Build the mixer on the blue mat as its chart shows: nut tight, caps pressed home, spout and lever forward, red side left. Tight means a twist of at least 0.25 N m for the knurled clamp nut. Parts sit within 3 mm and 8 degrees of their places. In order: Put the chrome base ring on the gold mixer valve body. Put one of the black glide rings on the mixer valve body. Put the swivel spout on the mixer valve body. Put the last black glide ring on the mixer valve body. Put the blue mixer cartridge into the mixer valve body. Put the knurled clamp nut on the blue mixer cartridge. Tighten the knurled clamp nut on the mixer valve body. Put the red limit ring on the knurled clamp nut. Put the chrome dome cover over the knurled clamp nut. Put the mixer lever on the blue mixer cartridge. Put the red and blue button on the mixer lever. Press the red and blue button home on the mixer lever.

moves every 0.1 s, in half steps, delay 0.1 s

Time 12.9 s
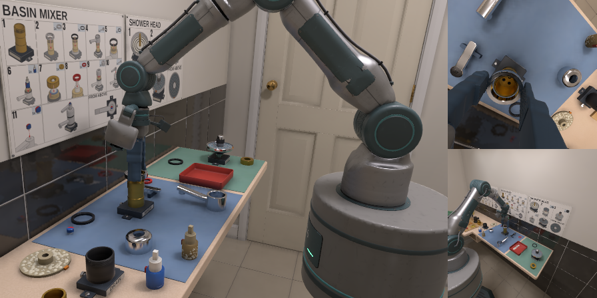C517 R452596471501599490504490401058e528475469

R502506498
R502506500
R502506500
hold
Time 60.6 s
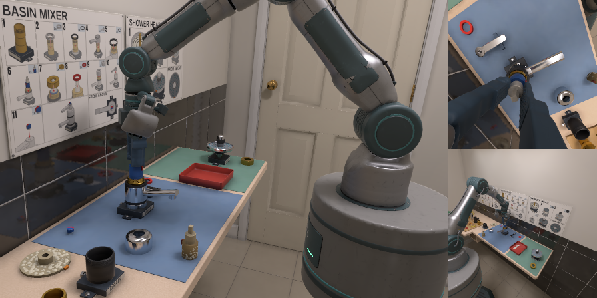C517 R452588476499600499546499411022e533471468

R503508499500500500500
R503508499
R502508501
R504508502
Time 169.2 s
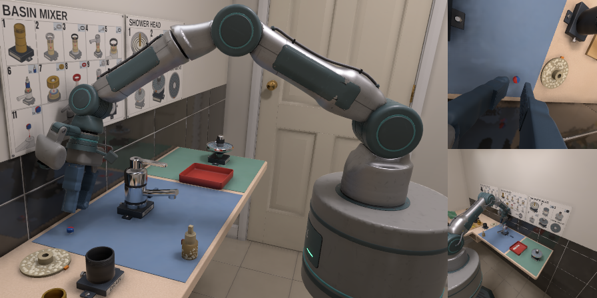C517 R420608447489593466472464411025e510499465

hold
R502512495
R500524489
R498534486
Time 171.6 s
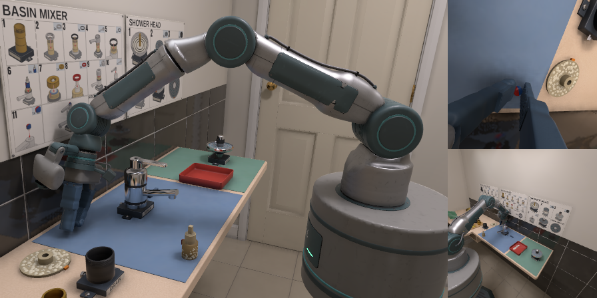C517 R420617444489593466473464410013e507505463

R538444508499464498500
R554442512499448498500
R563442515498436499500
R568446516498430498500
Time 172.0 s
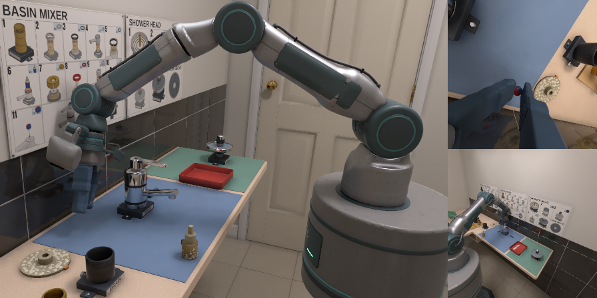C517 R428605445499593464500464407013e511498464

R567452518500428498500
R563454521500426498500
R560456525501424496500
R556458528501422496500
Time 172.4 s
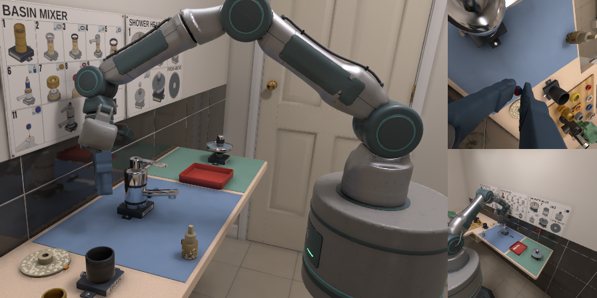C517 R441595449518593468548463420013e514492465

R552460530501420498500
R547460531500418497500
R539460535501418496500
R533464537502418496500
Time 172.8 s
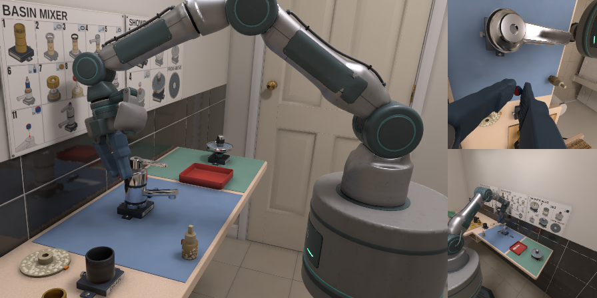C517 R451587456534593483583462460013e517488464

R526466540503416496500
R520466544503414497500
R511468547504414497500
R506474548502416500500
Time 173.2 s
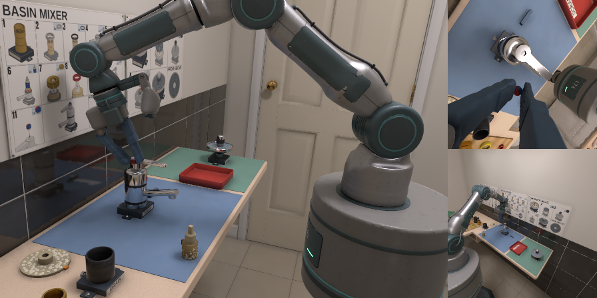C517 R456579466539592509589460522013e520484460

R501480546502420500500
R497486543504426499500
R494498533504446500500
R496510519503466499500
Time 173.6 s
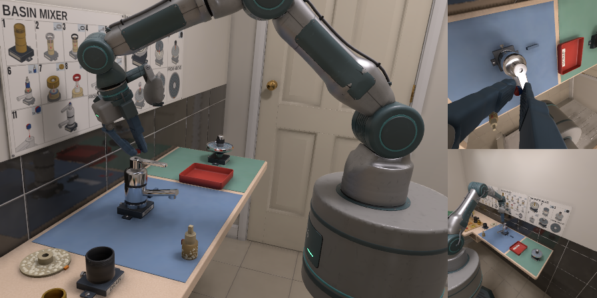C517 R455577475530591528566460563013e524479459

R499508509500484500500
R500502503500494500500
hold
hold
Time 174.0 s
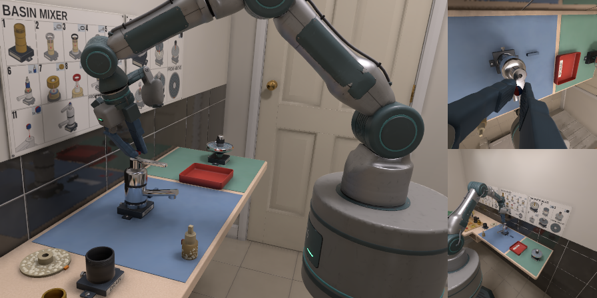C517 R455578476528591530561459568013e524479459

R498502512502502501500
R492506522
R492508522499504502500
R496508517
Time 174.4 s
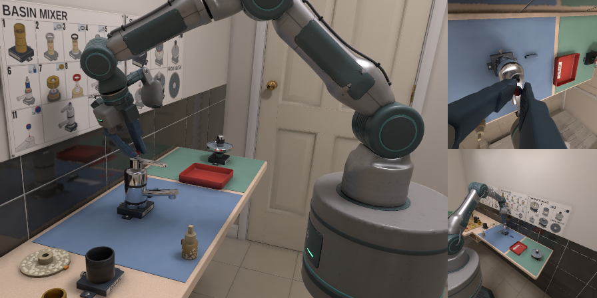C517 R454580479528591530562459567013e523480460

R500508510
R500506503
R501504498
R503504500
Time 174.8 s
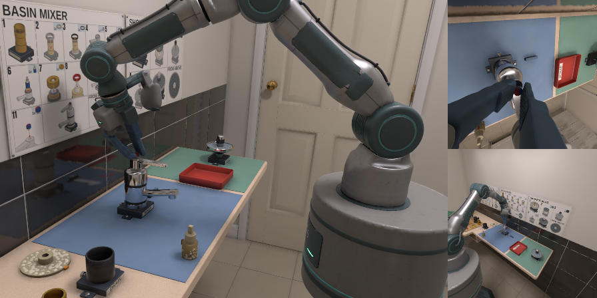C517 R453582480528591529563460566013e522482461

R503504500
R503504500
R503506500
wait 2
R503498500
hold
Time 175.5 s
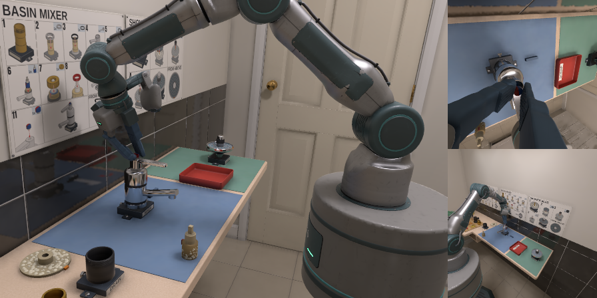C517 R453582481527592529563460566013e521482461

hold
hold
R503498500500500500510
R503498500500500500506
hold
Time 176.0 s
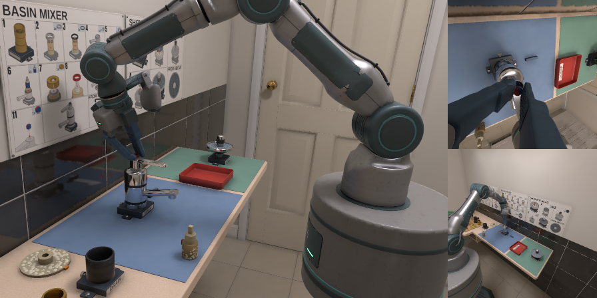C517 R453582481528591529563460566014e522482461

hold
R503498500500500500503
R504498501
R504492501500500500511
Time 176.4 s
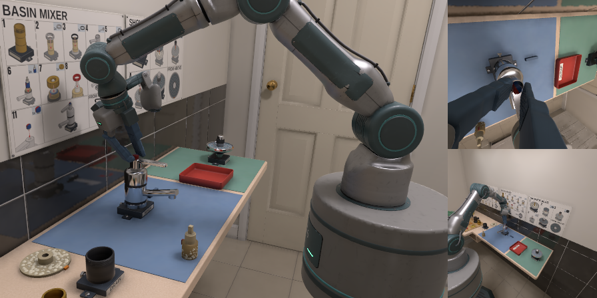C517 R453582480528591529563460566022e522482461

R503482500
R500474497
R495474491
R493482489
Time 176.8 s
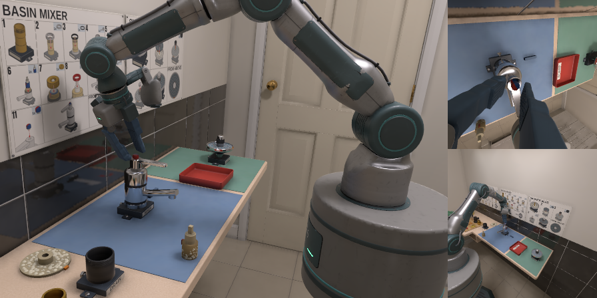C517 R453578480528592529563460566030e522481461

R495492493
R500496500500500500503
hold
hold
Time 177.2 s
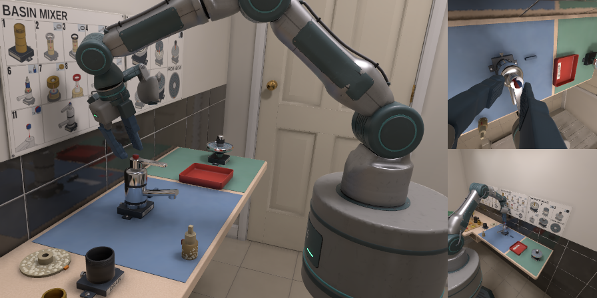C517 R451577479528591529563460566033e522481460

R503498500
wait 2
R505504507497500503490
R510508510492500506500
R510514510
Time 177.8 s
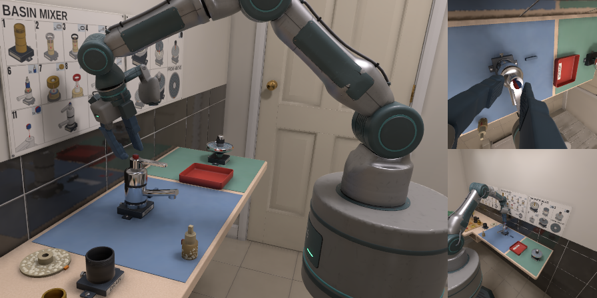C517 R452578480526593527564463567027e523480461

R505516504497500503500
R501516498
R501512498500500500496
R503506500
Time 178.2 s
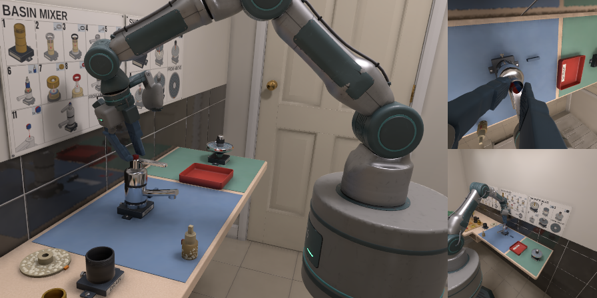C517 R453582480525593526564464568020e523480462

R502504501
hold
R503500500500500500496
hold
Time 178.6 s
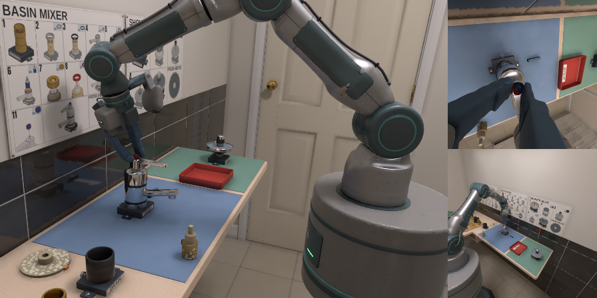C517 R453583481525593526564464568015e523481462

R503498500500500500496
hold
R503498500500500500496
hold
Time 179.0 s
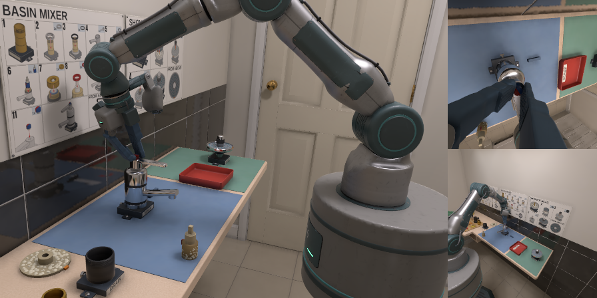C517 R453583481525593526564464568013e523481462

hold
R501496498500512500500
R503496497500522500500
R504498498499526502500
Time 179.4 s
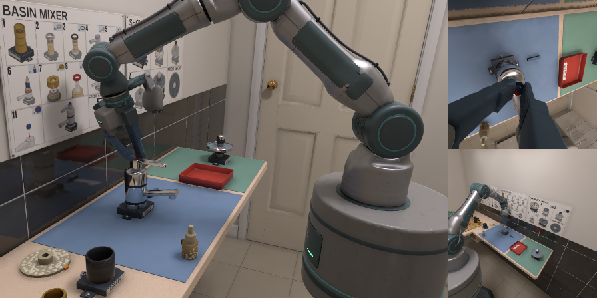C517 R453583480527593524569464562013e522482462

R504498498499528502500
R504498498500528500500
R504498497500526500500
R504498497500516500500
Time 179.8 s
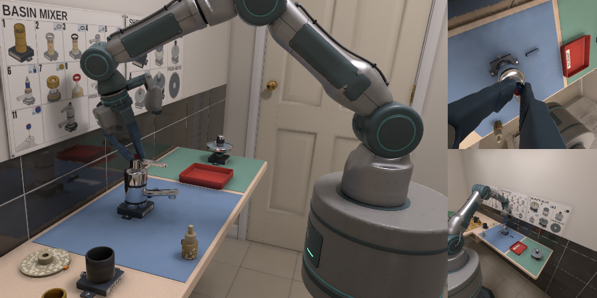C517 R453583480531593519579464549013e521483464

hold
hold
R503498499500500500510
R503498499500500500506
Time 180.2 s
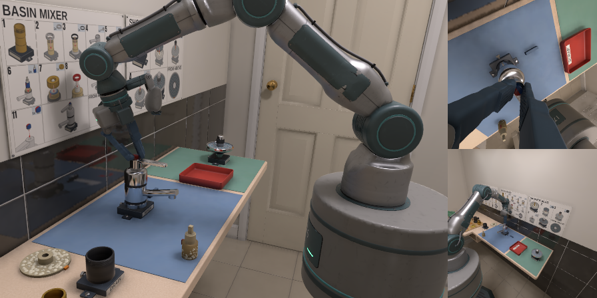C517 R453583480532593518582464545013e520484464

hold
hold
hold
hold
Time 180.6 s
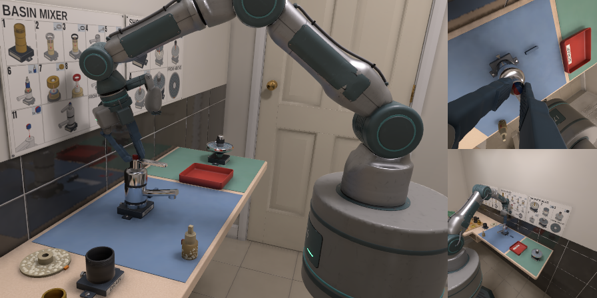C517 R453583480532593517582464545019e520484464

R502496501500500500503
R502494501
R504490502500500500511
R503480499
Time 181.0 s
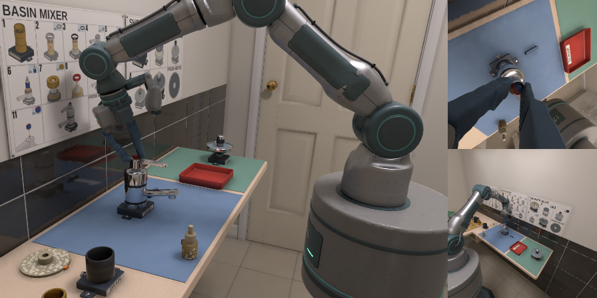C517 R453582480532593517582464545027e520484464

R501472498
R493474495
R490480492
R492488492
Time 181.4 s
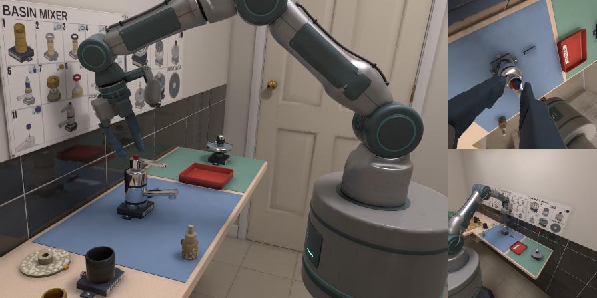C517 R452578479532593517582464545030e521483464

R499496497500500500503
R502498501
hold
hold
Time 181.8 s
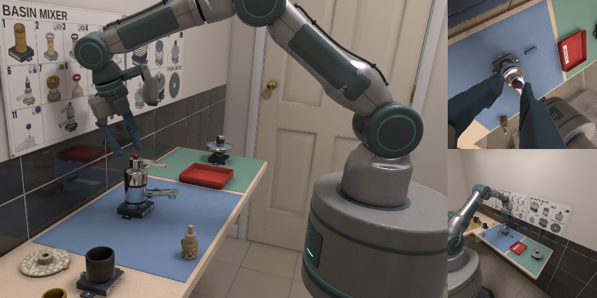C517 R451577479532593517582464545033e520484464

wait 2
R501502498499500502485
R499508497
R501510498
R501512498
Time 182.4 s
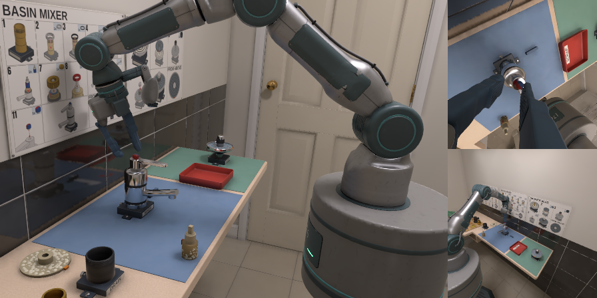C517 R451578478531593517582464545020e520484464

R502510501
R502508501
R502508501
R503508499
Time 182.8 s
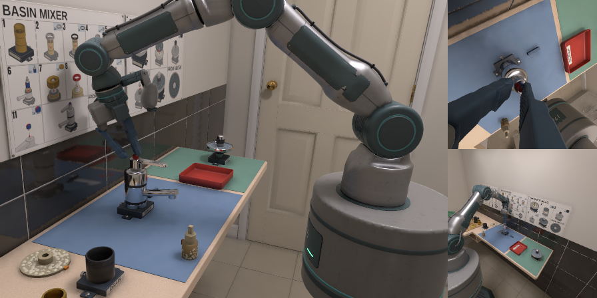C517 R451581478531593517582464545018e519485464

R503508499
hold
hold
R503486499
R503464499500500500500
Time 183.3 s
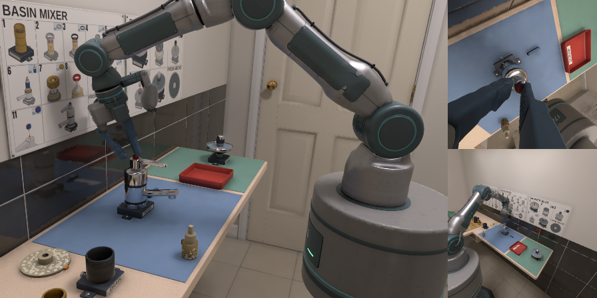C517 R451581478531593517582464545018e519485464

R504434500
R509418499500500500521
R521422496
R532438490500500500540
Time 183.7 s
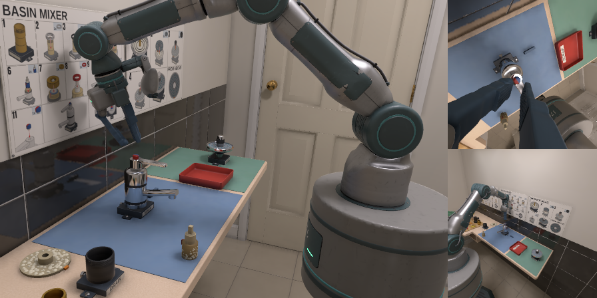C517 R451570478531593517582464545018e522481463

R540462488500500500528
R539482490
R525494493
hold
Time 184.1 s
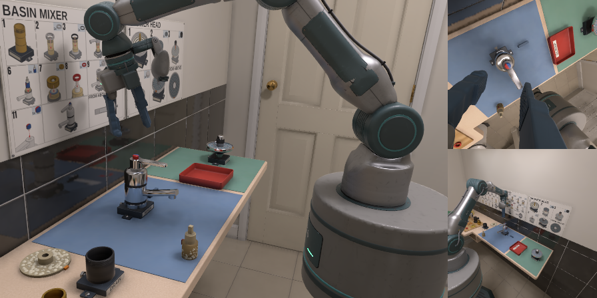C517 R459561476531594517582465545060e530472462

hold
hold
hold
hold
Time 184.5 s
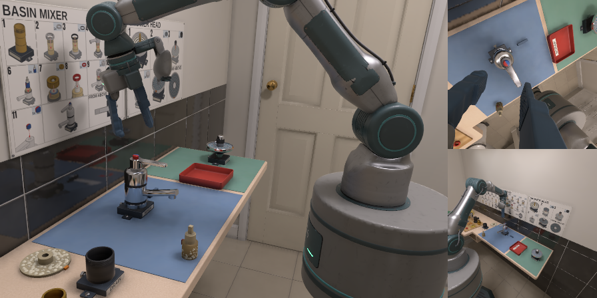C517 R459561476531593517582464545060e530473462

hold
hold
hold
hold
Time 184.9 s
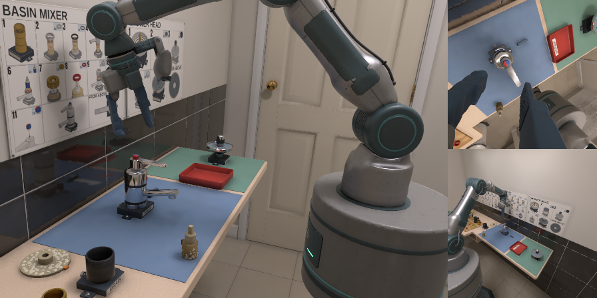C517 R459561476531593517582464545060e530473462

hold
hold
hold
hold
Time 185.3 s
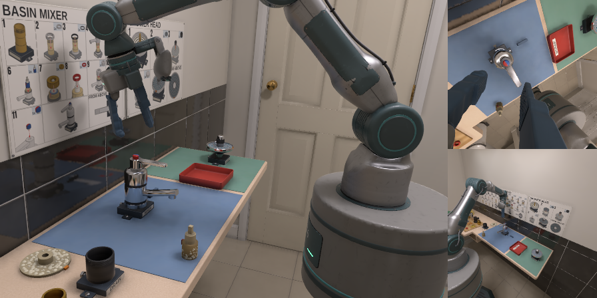C517 R459561476531593517582464545060e530473462

done
